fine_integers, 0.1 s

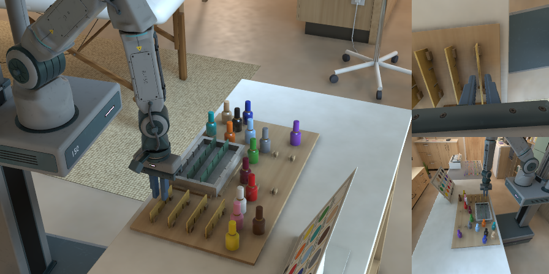R 391 -57 61, 0 0 -100, -99 11 0, 14. Base. Camera 897 -1148 1043, -27 78 -56, 95 31 -3
39099,-5702,6092,21004,-23351,39,1428,0,0,0

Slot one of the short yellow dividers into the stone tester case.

39194,-5739,4284,20998,-23354,56,1428,28,0,-3
